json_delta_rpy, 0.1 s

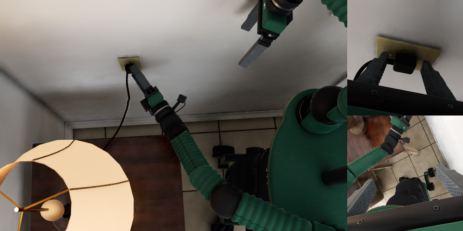R 332 -303 518, 31 23 -92, -9 -96 -27, 110. L 647 -336 180, 60 -80 0, 0 0 -100, 61. Camera 500 114 1406, 1 -24 -97, -100 -5 1

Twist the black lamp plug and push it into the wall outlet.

{"left": {"position": {"x": -2.6, "y": 4.1, "z": -1.5}}}
